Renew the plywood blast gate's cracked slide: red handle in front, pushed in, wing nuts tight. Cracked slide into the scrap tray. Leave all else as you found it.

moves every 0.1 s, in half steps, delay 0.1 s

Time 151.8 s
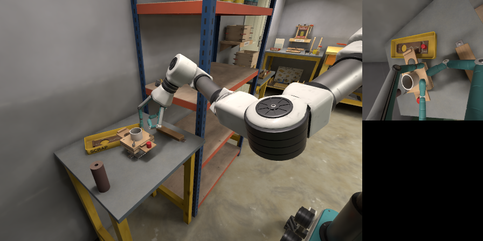C531 R461596403444583505583556493008t500500700i514508646m486508646e545542317

R509496484
R505496483
R501496481
R499496482t500499501
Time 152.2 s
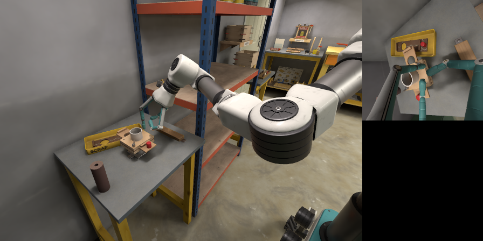C531 R462596401444583506583556493010t500503698i514508646m486508646e546542315

R498496484t500498501
R495496485t500498501
R493496486t500498501
R490498487t500497501e495492502
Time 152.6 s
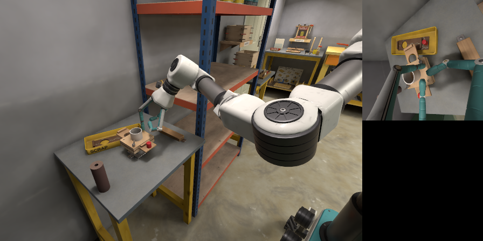C531 R462596399444583506583556493010t500503699i514508646m486508646e547542314

R487498490
R486498492t500497501
R486498498t500496501
R487496501t500496502
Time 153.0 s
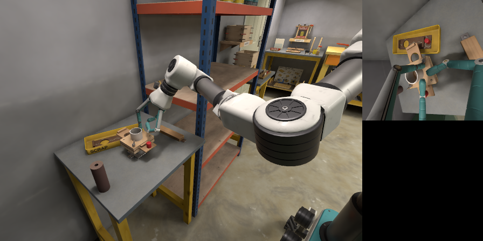C531 R459596397444583505583556493010t500502699i514508646m486508646e547540313

R486496503
R487496505t500495502
R488498508t500494502
R489498515t500494502
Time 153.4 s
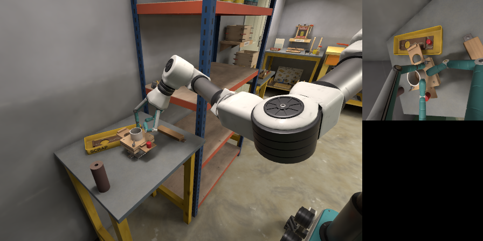C531 R457596397444583505583556493009t500501699i514508646m486508646e546540315

R493498517
R496498520
R498498521
R502498522t500494502
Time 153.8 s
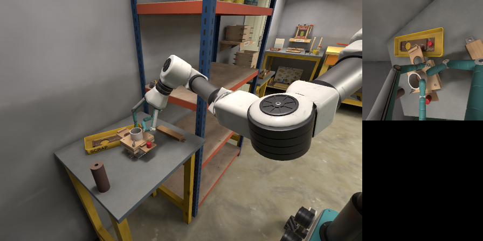C531 R456596398444583505583556493009t500501699i514508646m486508646e545540316

R503496523
R507496525
R502498501500500500500
hold
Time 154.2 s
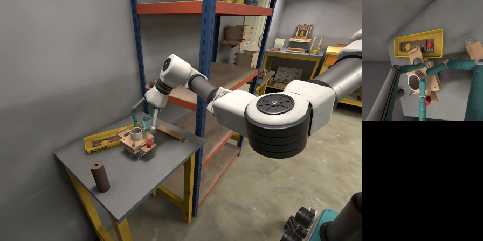C531 R456596399444583504583556493008t500500699i514508646m486508646e544540318

hold
hold
hold
Rt500499500
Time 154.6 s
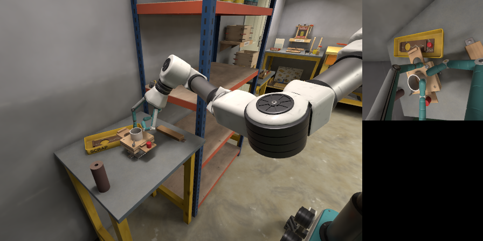C531 R455596399445583504583556493011t500496701i514508646m486508646e544540318

Rt500501500
Rt500502500
R503496503t500502500
R504496506t500503499
R503496508
R504496510t500503498
